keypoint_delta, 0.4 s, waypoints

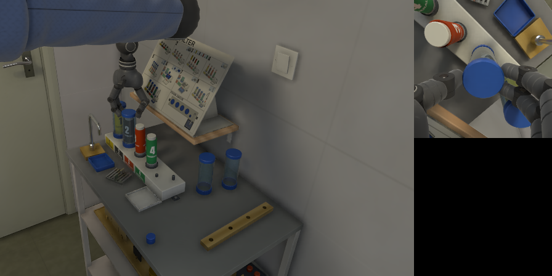R -248 620 1209, 0 100 0, -98 0 20, 48, tips 0 -37 176, 15 34 178, -15 33 178. Base. Camera 814, 4 51 86, 100 -8 0

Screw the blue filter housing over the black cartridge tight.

R499498500462499469540499533t500520494i500485496m500483496 B500500500
